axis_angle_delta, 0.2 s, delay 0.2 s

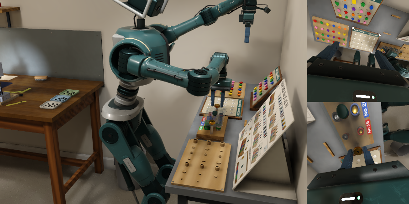R 395 -22 79, 0 -1 -100, -99 10 0, 31. L 501 226 343, 0 0 -100, 0 -100 0, 110. Base. Camera 500 -1527 655, -25 90 -36, 97 26 -1

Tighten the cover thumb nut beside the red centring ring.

right position: 0.0 0.0 0.0; rotation: 0.00 0.01 1.00 48.4
base: 0.0 0.0 0.0
